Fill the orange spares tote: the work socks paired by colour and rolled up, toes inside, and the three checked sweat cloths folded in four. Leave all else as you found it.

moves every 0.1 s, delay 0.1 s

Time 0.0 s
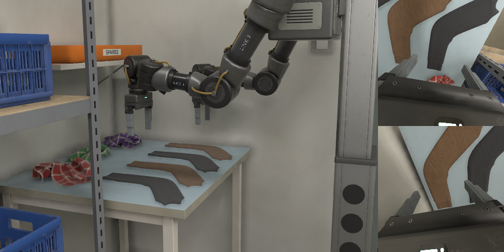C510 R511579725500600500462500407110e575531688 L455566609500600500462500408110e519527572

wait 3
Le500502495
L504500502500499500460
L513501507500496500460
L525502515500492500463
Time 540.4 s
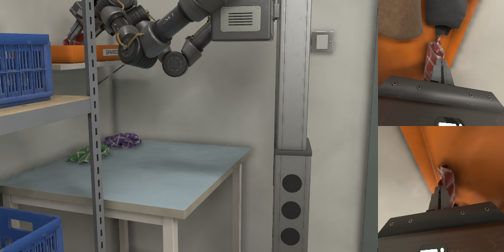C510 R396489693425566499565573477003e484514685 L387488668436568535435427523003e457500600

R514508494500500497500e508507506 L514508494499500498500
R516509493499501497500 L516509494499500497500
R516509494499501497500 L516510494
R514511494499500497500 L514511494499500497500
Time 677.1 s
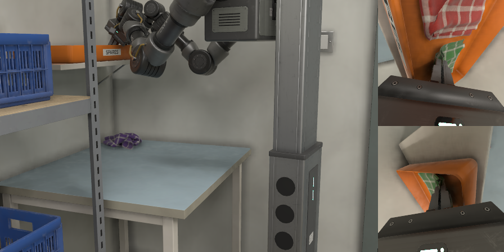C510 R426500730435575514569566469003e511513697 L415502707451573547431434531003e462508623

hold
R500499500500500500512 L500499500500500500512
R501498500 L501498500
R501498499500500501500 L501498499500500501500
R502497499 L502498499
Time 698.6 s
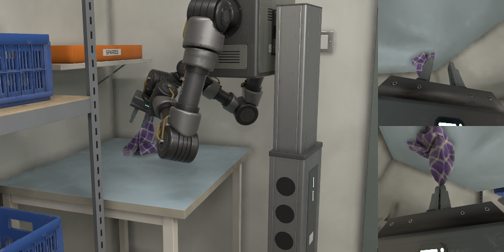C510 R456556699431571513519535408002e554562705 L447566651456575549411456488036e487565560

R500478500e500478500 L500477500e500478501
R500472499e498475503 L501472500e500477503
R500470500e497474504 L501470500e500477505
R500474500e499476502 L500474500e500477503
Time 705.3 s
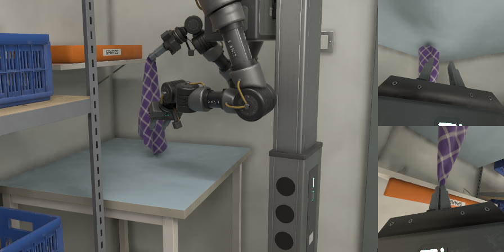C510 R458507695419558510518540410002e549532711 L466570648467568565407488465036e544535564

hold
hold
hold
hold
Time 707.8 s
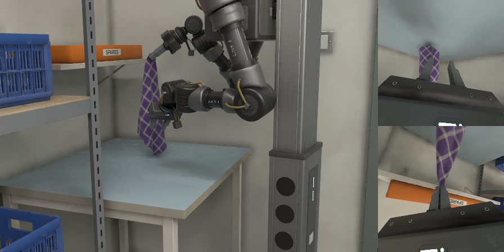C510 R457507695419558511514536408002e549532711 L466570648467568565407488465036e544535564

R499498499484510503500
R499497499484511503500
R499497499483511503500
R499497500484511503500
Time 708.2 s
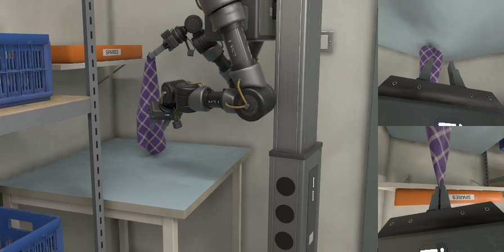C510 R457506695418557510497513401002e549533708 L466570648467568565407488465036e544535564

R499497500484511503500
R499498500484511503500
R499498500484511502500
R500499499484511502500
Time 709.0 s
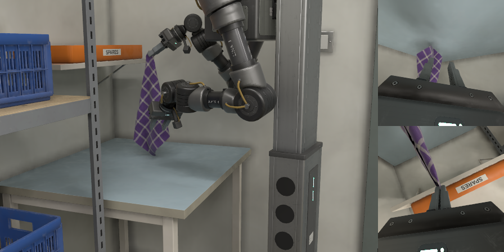C510 R456505695419557510467470410002e548533706 L466570648467568565407488465036e544535564

R499500499483511500500
R500500499484512501500
R499499500485512501500
R500499500484511501500e496499499
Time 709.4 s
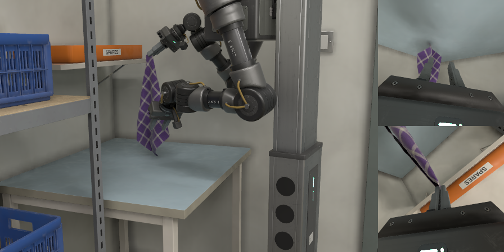C510 R456505695420559510455452425002e546533705 L466570648467568565407488465036e544535564

R500499500483511500500
R500500499484511500500
R499500499485512500500
R499500499485512501500
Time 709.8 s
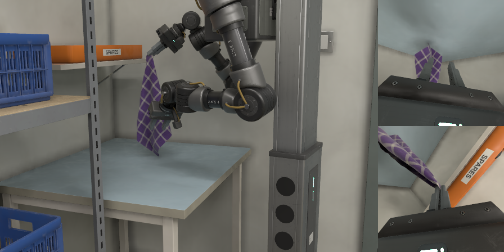C510 R456505694421561509445437445002e544533704 L466570648467568565407488465036e544535564

R499500500484511501500
R500500500483511501500
R500499499483512500500
R500499499484512500500
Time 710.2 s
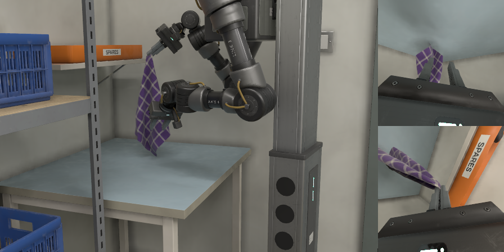C510 R456505694422562508439427469002e543533701 L466570648467568565407488465036e544535564

R499499500485511501500
R499500500485511501500
R499500500487509500500
R500500499490507500500
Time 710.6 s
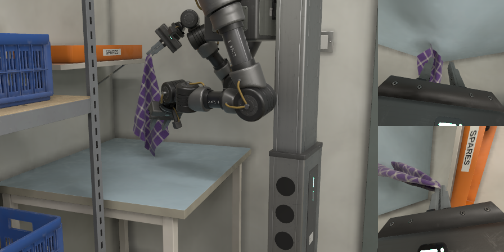C510 R455505694423563507437423493002e542533699 L466570648467568565407488465036e544535564

R500500499494505500500
R500500500497503500500
R500499501498501500500
hold
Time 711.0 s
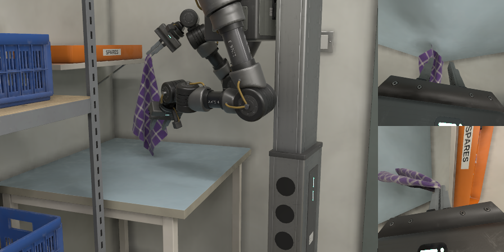C510 R455505694423563506437423501002e542533699 L466570648467568565407488465036e544535564

hold
hold
hold
hold
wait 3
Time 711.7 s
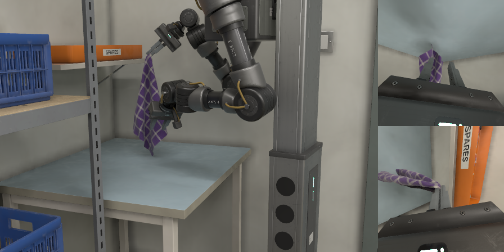C510 R455504694423563506437423501002e542533698 L466570648467568565407488465036e544535564

hold
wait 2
R500500500497502501500
R500500500495505501500
R500500499491508501500
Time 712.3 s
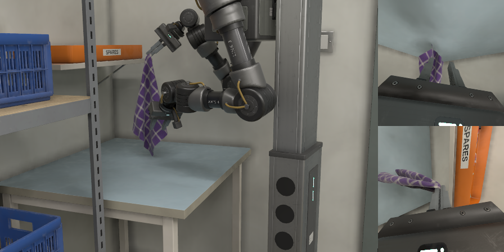C510 R455504694423563506437422504002e542533698 L466570648467568565407488465036e544535564

R500499499489509501500
R500500500486510501500
R500500500486511501500
R500500499487511501500
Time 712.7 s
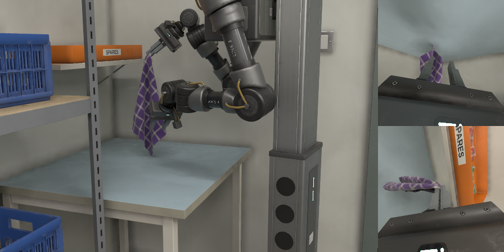C510 R455504694423563506440424527002e542533697 L466570648467568565407488465036e544535564

R500499499487511501500
R500499500486511502500
R500499500486511502500
R500500500487510501500
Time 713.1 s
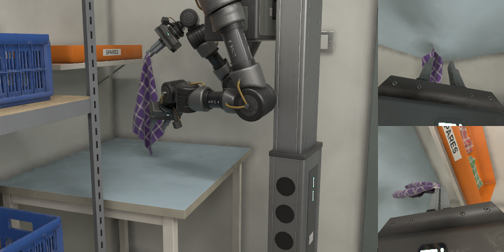C510 R455504694422562506448430549002e542533697 L466570648467568565407488465036e544535564

R500500499487510501500
R500500499487511501500
R500499500487511501500
R500499500487511501500
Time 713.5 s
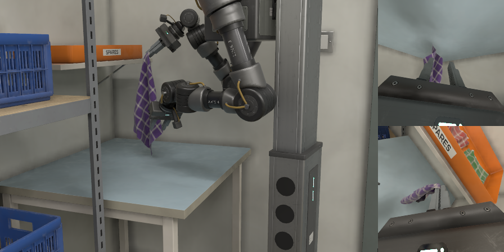C510 R455504694422563506457440567002e542533697 L466570648467568565407488465036e544535564

R500499500486511502500
R500500500487511502500
R501500500486510501500
R500499499487510501500
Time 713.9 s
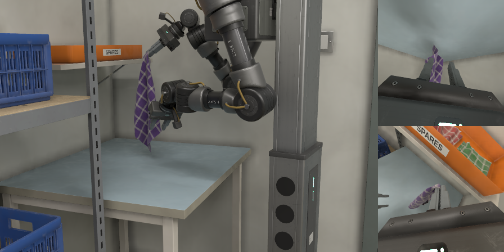C510 R455504694422562506469453582002e542533696 L466570648467568565407488465036e544535564

R500499499487510501500
R500499500490509501500
R500500501492507501500
R500500500494505501500
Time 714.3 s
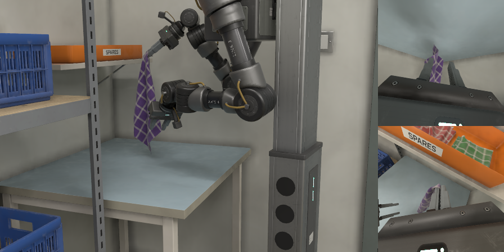C510 R455504694422562506479464591002e542533696 L466570648467568565407488465036e544535564

hold
hold
hold
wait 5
R500500500503498500500
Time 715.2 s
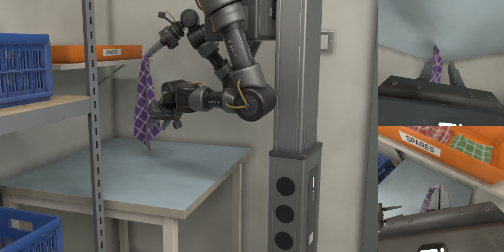C510 R455504694422562506482468593002e542533696 L466570648467568565407488465036e544535564

R500500500506495499500
R500500500511491499500
R500500500514489499500
R500500500516488499500
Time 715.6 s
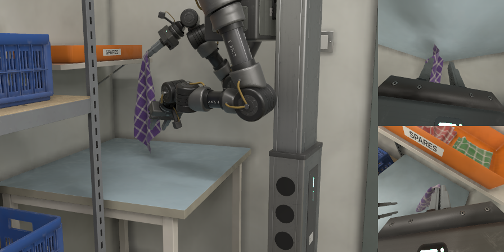C510 R455504694422562506472456586002e542533696 L466570648467568565407488465036e544535564

R500499500516487499500
R500499500516487499500
R500500499516487498500
R500500499517487498500
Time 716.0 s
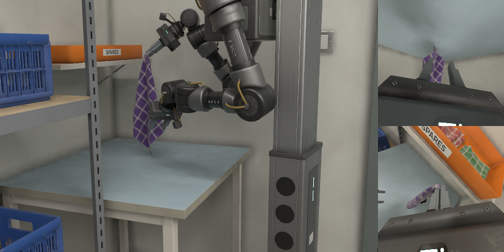C510 R455504694422562506458440568002e542533696 L466570648467568565407488465036e544535564

R500500499517487499500
R500500500517487499500
R500500500516487499500
R500500500516487499500
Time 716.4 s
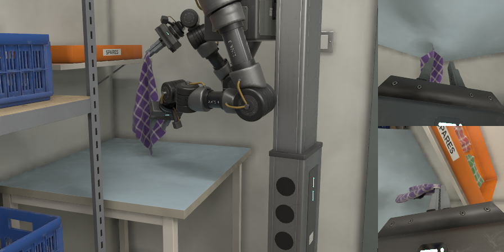C510 R455504693422562506448429547002e542533697 L466570648467568565407488465036e544535564

R500500499516487499500e500499505
R500500499517487499500
R500499500517487498500
R500500500517487498500
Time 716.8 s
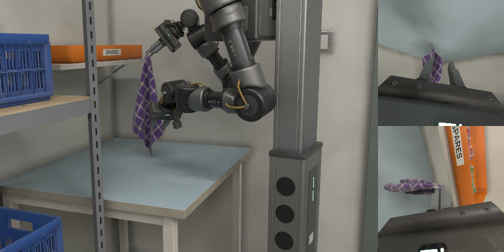C510 R455504693421562506441422521002e542533699 L466570648467568565407488465036e544535564

R500500500516487499500
R500500500516487499500
R500499500516487499500
R500499500517487499500
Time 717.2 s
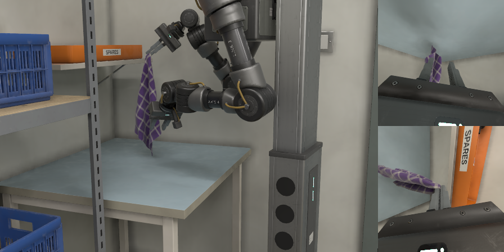C510 R455504693422562506438422489002e542533699 L466570648467568565407488465036e544535564

R500500500517487499500
R500500499517488500500
R500500499517488500500
R500500499517488500500
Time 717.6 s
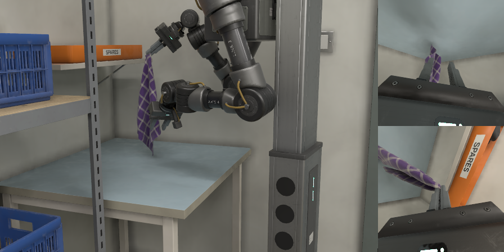C510 R455504693421561507442429461002e543533701 L466570648467568565407488465036e544535564

R501500499517487500500
R501500499517487500500
R500500500516487500500
R500500500516488500500
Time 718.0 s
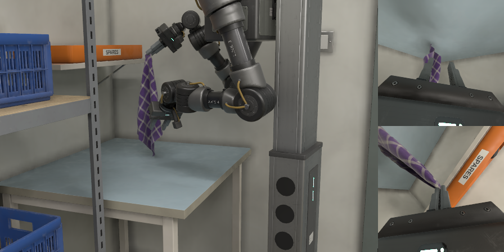C510 R455504693420559507450439439002e544533701 L466570648467568565407488465036e544535564

R500500499517488500500
R500500499518488500500
R500499499517487500500
R500499500516487499500
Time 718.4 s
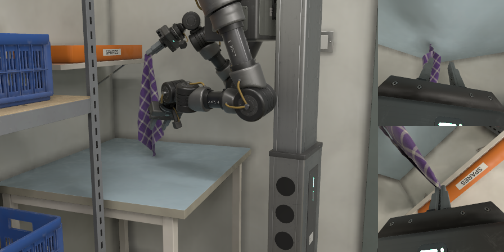C510 R455504693419558507461455419002e545533702 L466570648467568565407488465036e544535564

R500500499517488499500
R500500499517488500500
R500500499517488500500
R501500499517487500500
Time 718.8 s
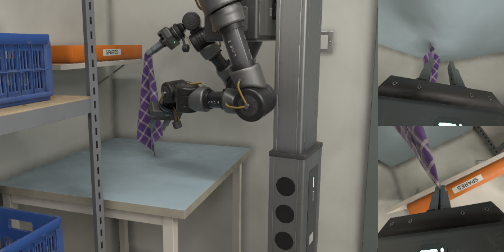C510 R455504692418557506478478405002e546534701 L466570648467568565407488465036e544535564

R500500499517487500500
R500500499517487499500
R500499499517488499500
R500500500517488499500
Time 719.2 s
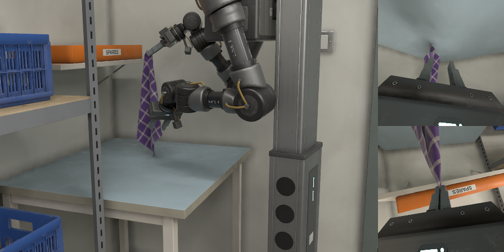C510 R455504692417556505493498400002e546534700 L466570648467568565407488465036e544535564

R500500500517487499500
R500500500517487498500
R500499500517488498500
R500500499517488498500
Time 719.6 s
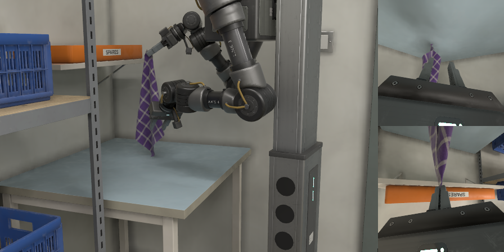C510 R455504692418557504512523404002e545534700 L466570648467568565407488465036e544535564

R501501499517487498500
R501500500516487498500
R501500500516488499500
R500500500517488499500
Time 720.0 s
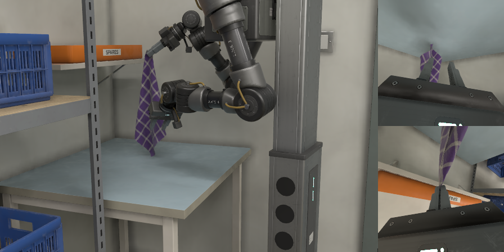C510 R455504692418558502528543414002e544533700 L466570648467568565407488465036e544535564

R500500499517487498500
R500500500517487498500
R500500500517487498500e497497506
R500500500517487499500
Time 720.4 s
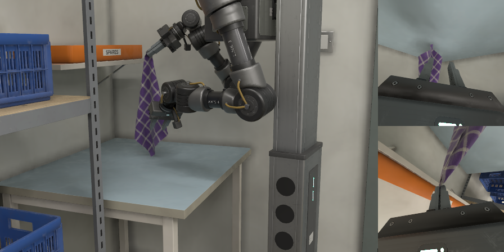C510 R455504692419559502543561433002e543533701 L466570648467568565407488465036e544535564

R500499499516488499500
R500500499517488499500
R500500500517488499500
R500500500517487499500
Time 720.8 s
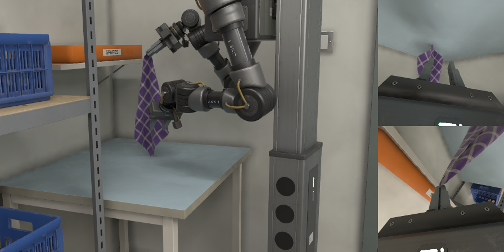C510 R455504691420560502553573457002e542532703 L466570648467568565407488465036e544535564

R500500499517488499500
R500500499517488499500
R500500500516489500500
R500499500510492500500
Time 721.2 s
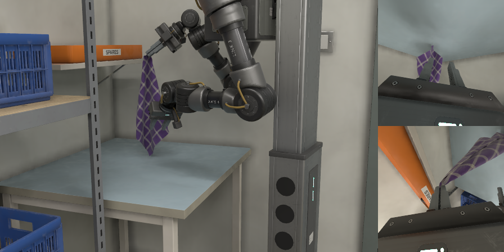C510 R455504691420560503559579483002e542531704 L466570648467568565407488465036e544535564

hold
R500500500501499500500
hold
hold
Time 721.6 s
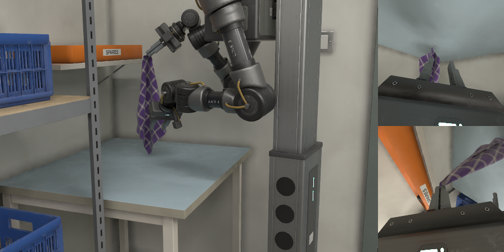C510 R455504691420560502559580488002e542531704 L466570648467568565407488465036e544535564

hold
R500499500503498500500
R500499500506496500500
R500500500506496500500
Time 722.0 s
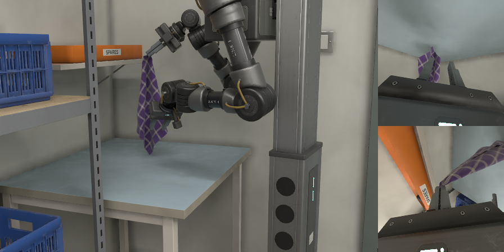C510 R455504691420560503560580493002e542531705 L466570648467568565407488465036e544535564

R500500500504497500500
hold
R500500499501499500500
hold
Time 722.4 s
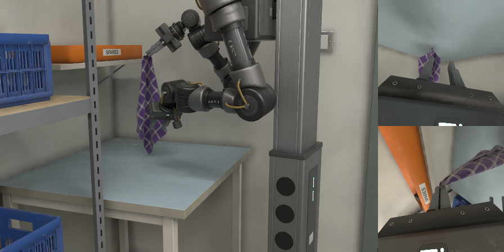C510 R455504691420560503560580497002e542531705 L466570648467568565407488465036e544535564

R500500500
hold
hold
hold
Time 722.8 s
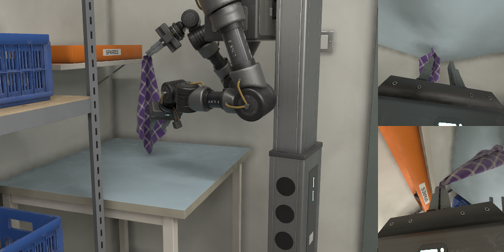C510 R455504691420560503560580498002e542531704 L466570648467568565407488465036e544535564

hold
hold
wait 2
R500500500502498499500
R500500499505496499500
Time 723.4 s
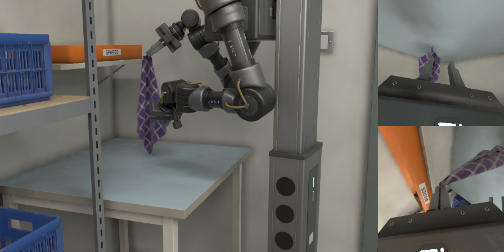C510 R455504691420560503560580498002e542531704 L466570648467568565407488465036e544535564

R500500499508493498500
R500500499511491498500
R499500499512489498500
R499500499512489498500
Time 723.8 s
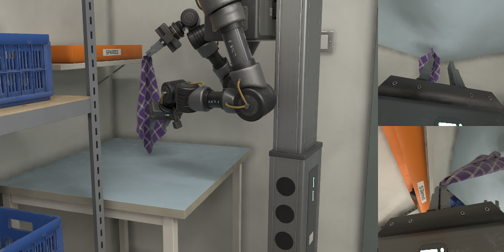C510 R455504691421562502561578513002e541531704 L466570648467568565407488465036e544535564

R499500498512489497500
R499500498512489497500
R499500499512489498500
R499500499511489498500
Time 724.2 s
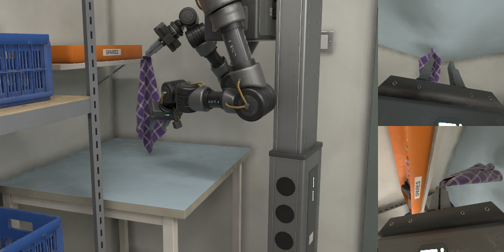C510 R455504690423564500560572534002e539530703 L466570648467568565407488465036e544535564

R499500499512490498500
R499500499512490497500
R500500500512489497500
R500500499512489497500
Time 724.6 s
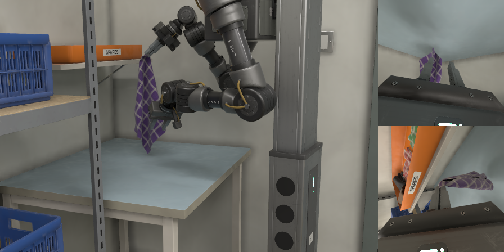C510 R454504690425567500556563554002e536529704 L466570648467568565407488465036e544535564

R499500499512489498500
R499500499512489498500
R499500499511489498500
R499500499512489498500e495496505
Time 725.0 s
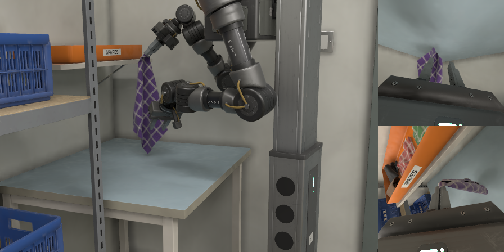C510 R454504690428569500549551571002e535528704 L466570648467568565407488465036e544535564

R499500499512489497500
R500500500511490497500
R500500500509492498500
R500500500507493499500
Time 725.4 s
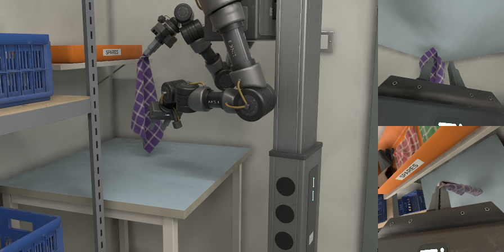C510 R454504690430571501539538584002e533527706 L466570648467568565407488465036e544535564

R500500500505495499500
hold
hold
R500500500501500500500
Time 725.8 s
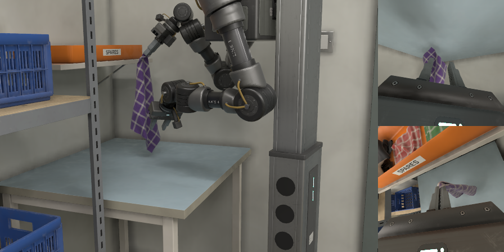C510 R454504690431572501535532588002e532526706 L466570648467568565407488465036e544535564

hold
hold
hold
hold
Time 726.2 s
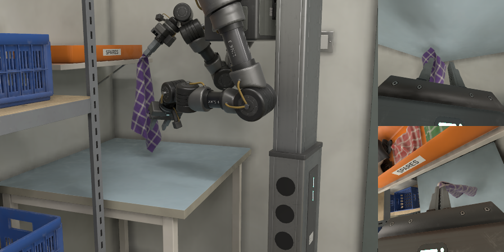C510 R454504690431572502535531588002e532526706 L466570648467568565407488465036e544535564

hold
hold
hold
hold
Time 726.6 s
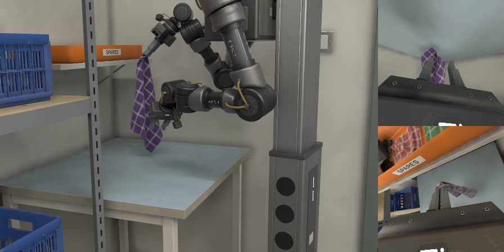C510 R454504690431572502535532588002e532526706 L466570648467568565407488465036e544535564

hold
R497501505499501501500
R494502512498503502500
R490503521497505502500
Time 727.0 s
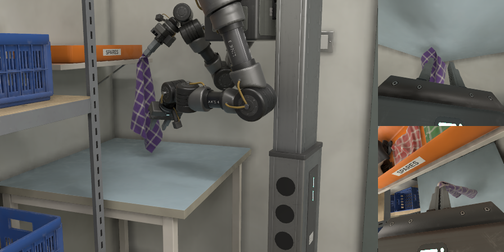C510 R452505692430571502536533587002e533527705 L466570648467568565407488465036e544535564

R490505524496507503500
R496513516496506502500
R505521505496505501500
R513526495496504500500
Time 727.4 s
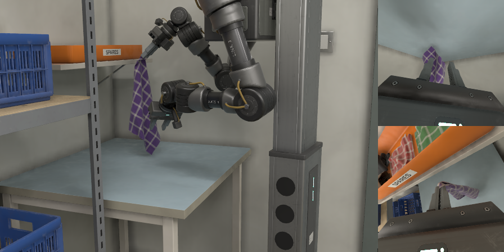C510 R451509698429570503541539582002e537530702 L466570648467568565407488465036e544535564

R518526491496504498500
R520526489495504497500
R520525490494504495500
R520525489494504495500e523507503
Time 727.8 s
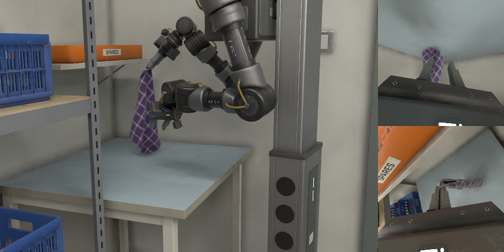C510 R457518695430572503546542578002e545533702 L466570648467568565407488465036e544535564

R521524488494505495500
R521524488493507495500
R521523489491510495500
R521523489489512496500
